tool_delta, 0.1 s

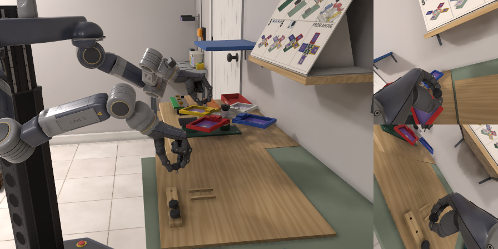R -39 404 906, 17 98 -9, 82 -10 56, 18, tips 15 30 124, 24 63 126, 6 63 125, -10 43 56, -22 42 51. L 56 319 1275, 40 91 -13, -84 31 -45, 18, tips 15 -30 124, 24 -63 125, 7 -63 125, -10 -43 56, -22 -42 51. Base. Camera 517, -1 31 95, 100 2 0

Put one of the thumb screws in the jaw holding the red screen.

R507515491491489488485t502513497i499492498m500496498r500500500l501499500 L476478498497492486485t501486496i499507498m500507497r500500500l500500500 B500500500
